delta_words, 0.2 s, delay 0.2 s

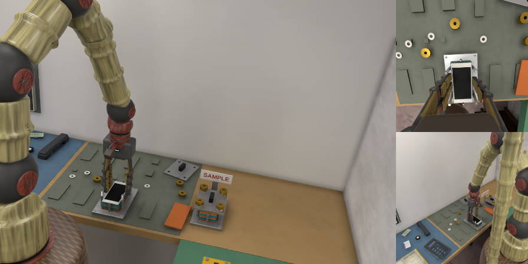R -163 823 1128, 0 100 -1, 98 0 -19, 53. Base. Camera 883, 6 47 88, 99 -12 0

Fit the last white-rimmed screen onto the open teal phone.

R right 0 tipaway 0 open 15 B500500500
